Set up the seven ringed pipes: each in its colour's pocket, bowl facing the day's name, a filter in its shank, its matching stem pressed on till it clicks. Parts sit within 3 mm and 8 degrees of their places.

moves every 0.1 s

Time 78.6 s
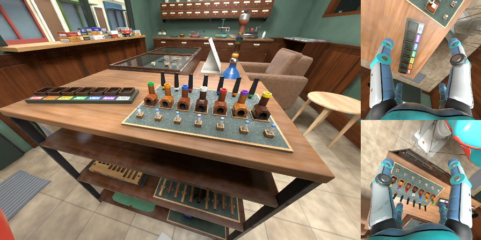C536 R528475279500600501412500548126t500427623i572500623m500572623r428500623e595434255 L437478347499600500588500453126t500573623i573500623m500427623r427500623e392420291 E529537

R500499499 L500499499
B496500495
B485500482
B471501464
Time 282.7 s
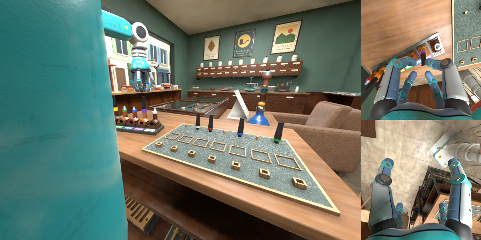C515 R602482199500600501447500585126t500427623i572500623m500572623r428500623e602450130 L466504391500600500600500503029t500521623i521500623m500479623r479500623e415448339 E558516

L555502489500503500500
L555503490500503500500
L555503490500503500500
L554502489500503499500
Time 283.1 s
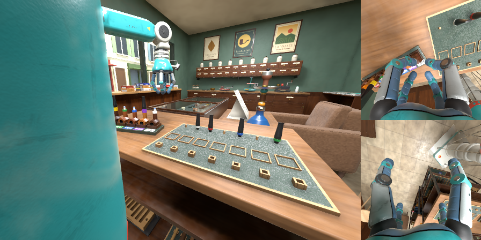C515 R602482199500600501447500585126t500427623i572500623m500572623r428500623e602450130 L490506387500600500600500499029t500521623i521500623m500479623r479500623e428451349 E558516

L554502489500503499500
L554505490501503500500
L553511490e544506515
L547521491500502500500e540507511
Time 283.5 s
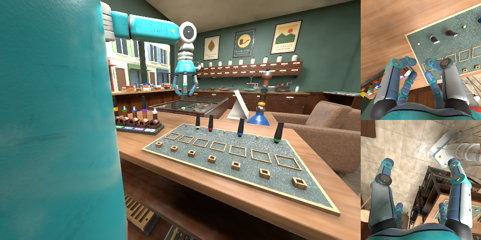C515 R602482199500600501447500585126t500427623i572500623m500572623r428500623e602450130 L513509383500600500600500495029t500521623i521500623m500479623r479500623e446454356 E558516

L539529492500503500500
L524531495500503500500
L510526498
L501515499
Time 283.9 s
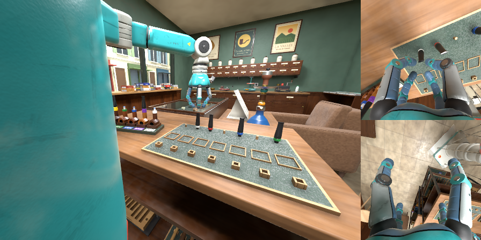C515 R602482199500600501447500585126t500427623i572500623m500572623r428500623e602450130 L525521381499600500600501491029t500521623i521500623m500479623r479500623e456458359 E558516

hold
hold
hold
L500505500
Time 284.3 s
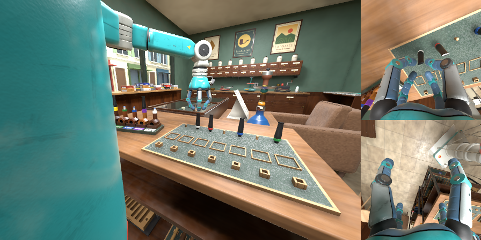C515 R602482199500600501447500585126t500427623i572500623m500572623r428500623e602450130 L525523380500600500600500491029t500521623i521500623m500479623r479500623e456459359 E558516

L500512500
L500519500
L499523500
L499524500
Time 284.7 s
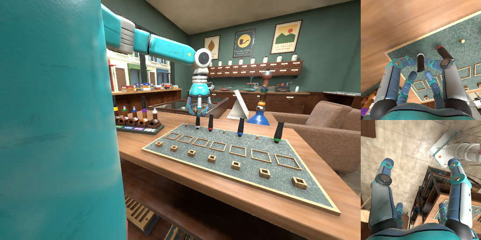C515 R602482199500600501447500585126t500427623i572500623m500572623r428500623e602450130 L525531381500600500600500491029t500521623i521500623m500479623r479500623e457461360 E558516

L499521500
L500515500
L500510500
hold
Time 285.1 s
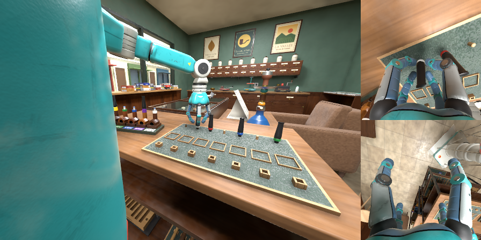C515 R602482199500600501447500585126t500427623i572500623m500572623r428500623e602450130 L525538381500600500600500491029t500521623i521500623m500479623r479500623e459464360 E558516

L499500499
Lt500496500i497500500m500504500r505500500
Li496500500m500505500
Lt500496500i496500500r506500500
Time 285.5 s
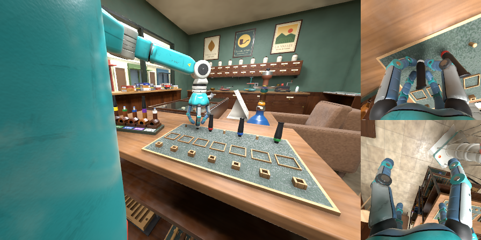C515 R602482199500600501447500585126t500427623i572500623m500572623r428500623e602450130 L525539381500600500600500491024t500518623i519500623m500481623r482500624e459465360 E558516

Lt500496500i496500500m500505500r506500500
Lt500496500i496500500m500505500r506500500
Lt500496500i496500500m500505500r506500499
Lt500501500i497500500m500500499r501500499
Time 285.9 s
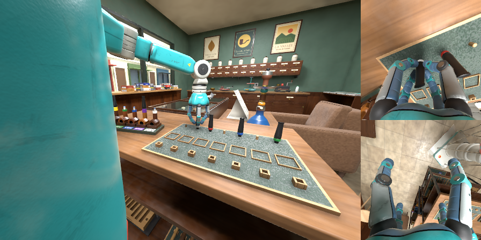C515 R602482199500600501447500585126t500427623i572500623m500572623r428500623e602450130 L525539381500600500600500491017t500515623i516500623m500485624r486500624e459464360 E558516

Lt500496498i494500497m500507497r507500496
Lt500492496i489500494m500512494r513500493
Lt500492496r512500494
L499497500
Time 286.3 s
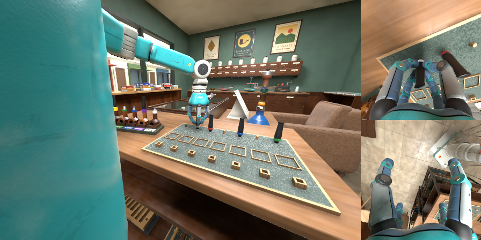C515 R602482199500600501447500585126t500427623i572500623m500572623r428500623e602450130 L525539381500600500600500491015t500514623i515500623m500486623r487500623e458464360 E558516

L499488500m500510495
L498477500
L489470500500498500500
L478468501500496500500
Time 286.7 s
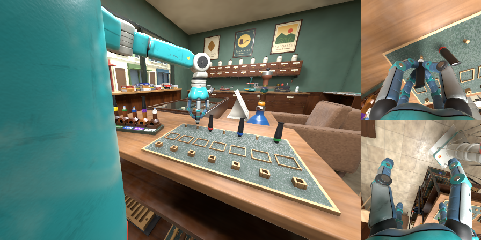C515 R602482199500600501447500585126t500427623i572500623m500572623r428500623e602450130 L523531381500600500600500492015t500514623i514500623m500486623r487500623e456461360 E558516

L466470503500495500500
L459473504500495500500
L455476504500495500500
L454478504500495500500
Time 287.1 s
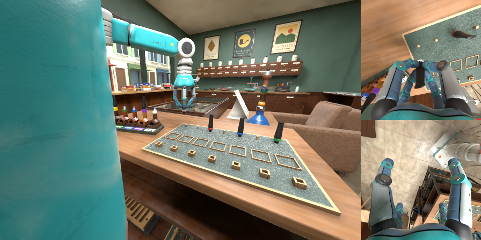C515 R602482199500600501447500585126t500427623i572500623m500572623r428500623e602450130 L507519382500600500600500500015t500514623i514500623m500486623r487500623e440455355 E558516

L453479504500494500500
L454480504500494500500
L454481504500495500500
L456484504499495500500
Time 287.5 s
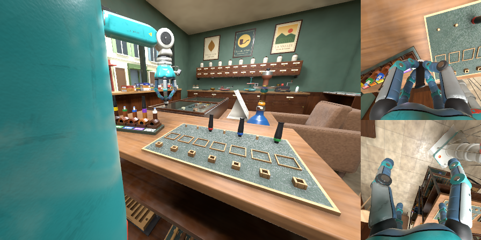C515 R602482199500600501447500585126t500427623i572500623m500572623r428500623e602450130 L487511384500600501600499508015t500514623i514500623m500486623r487500623e425450347 E558516

L464490503499496501500
L475497502500497501500
L487500501
L496499500500499500500
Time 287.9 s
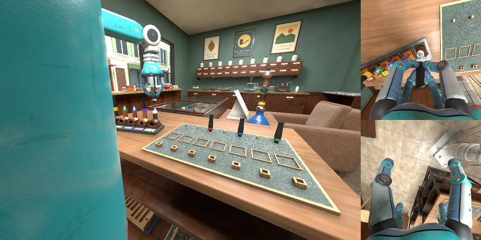C515 R602482199500600501447500585126t500427623i572500623m500572623r428500623e602450130 L476509385500600500599500513015t500514623i514500623m500486623r487500623e418448341 E558516

hold
hold
L500499500
L500500500500501500500
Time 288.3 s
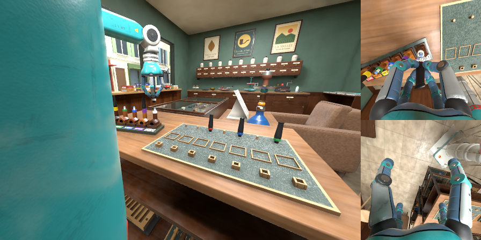C515 R602482199500600501447500585126t500427623i572500623m500572623r428500623e602450130 L476509385500600500599500513015t500514623i514500623m500486623r487500623e418448341 E558516

L500504500501503500500
L501508500502505500500
L501510500
L500511500501501500500
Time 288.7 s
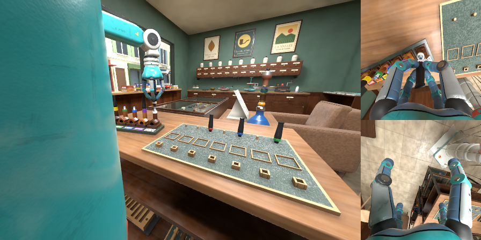C515 R602482199500600501447500585126t500427623i572500623m500572623r428500623e602450130 L476513385500600502600500508015t500514623i514500623m500486623r487500623e419448342 E558516

L500510500
L500509499
hold
L499501500
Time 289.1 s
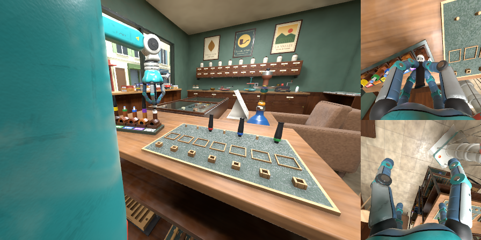C515 R602482199500600501447500585126t500427623i572500623m500572623r428500623e602450130 L477516385500600502600500508015t500514623i514500623m500486623r487500623e419449342 E558516

hold
hold
L500502500
L500506500
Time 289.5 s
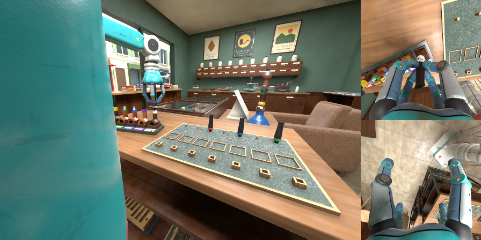C515 R602482199500600501447500585126t500427623i572500623m500572623r428500623e602450130 L477517385500600502600500508015t500514623i514500623m500486623r487500623e419449342 E558516

L499508499
L499508499
L500509500
L500509500
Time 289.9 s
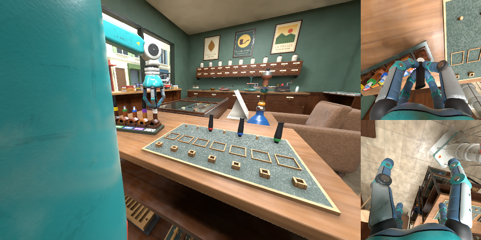C515 R602482199500600501447500585126t500427623i572500623m500572623r428500623e602450130 L477521386500600503600500508014t500514623i514500622m500486623r487500623e420449343 E558516

L499509500m499511494
L499511500t500492496i489500494m499513494r513500494
Lt500491496i487500494m499514493r514500493
Lr516500492
L499505500
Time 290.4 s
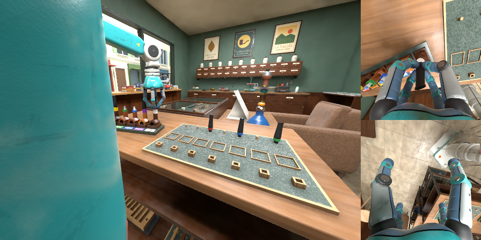C515 R602482199500600501447499585126t500427623i572500623m500572623r428500623e602450130 L477522386500600503600499508014t500513622i514500622m500486622r488500623e420449343 E558516

L499501500
L499496500
L499492499
Lt500492496i488500494m500513494r513500493
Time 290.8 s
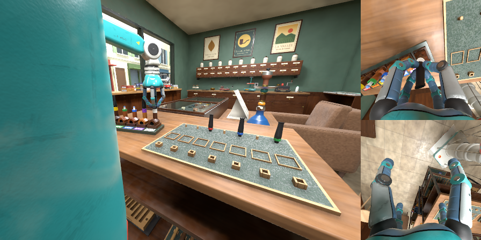C515 R602482199500600501447500585126t500427623i572500623m500572623r428500623e602450130 L476520385500600502600500508014t500514623i515500622m500486623r488500623e419449342 E558516

L499495499t500494497i491500496m500510495r511500494
hold
hold
L500502500
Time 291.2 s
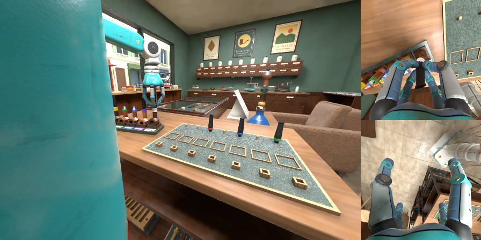C515 R602482199500600501447500585126t500427623i572500623m500572623r428500623e602450130 L476519385500600502600500508015t500514623i515500623m500486623r487500623e419449342 E558516

L500505500t500495498i493500497m500508497r509500496
L500504500t500498499i497500499m500503499r503500499
Lt500501500i501500500m500499500r499500500
Lt500502500i502500500m500498500r498500500
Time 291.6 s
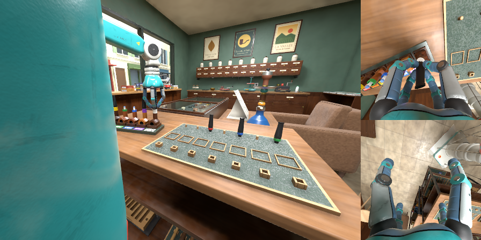C515 R602482199500600501447500585126t500427623i572500623m500572623r428500623e602450130 L476521385500600502600500508017t500515623i516500623m500485623r486500624e420449343 E558516

Lt500503500i503500500m500497500r497500500
Lt500504500i504500500m500497500r497500500
Lt500503500i503500500
Li501500500r496500500
